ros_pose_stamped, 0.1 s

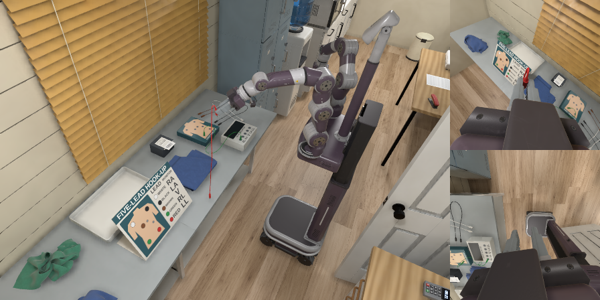R 228 -425 1179, 3 -3 -100, -98 -21 -2, 28. L 458 486 1427, 62 47 -63, 60 -80 -1, 10. Base. Camera -66 1430 2253, 32 -63 -70, -87 -49 4
right_pose: {position: {x: 0.2278, y: -0.4250, z: 1.1787}, orientation: {x: 0.777, y: -0.629, z: 0.021, w: 0.002}}
right_gripper: {position: 0.0279}
left_pose: {position: {x: 0.4583, y: 0.4862, z: 1.4266}, orientation: {x: -0.857, y: -0.283, z: -0.407, w: 0.138}}
left_gripper: {position: 0.0105}
base: {forward: 0.0000, left: 0.0000, turn_left: 0.000}

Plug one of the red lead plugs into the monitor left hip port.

right_pose: {position: {x: 0.2279, y: -0.4249, z: 1.1787}, orientation: {x: 0.777, y: -0.629, z: 0.021, w: 0.003}}
left_pose: {position: {x: 0.4758, y: 0.4766, z: 1.3844}, orientation: {x: -0.869, y: -0.278, z: -0.389, w: 0.128}}
left_gripper: {position: 0.0004}
base: {forward: 0.0000, left: -0.0001, turn_left: 0.000}
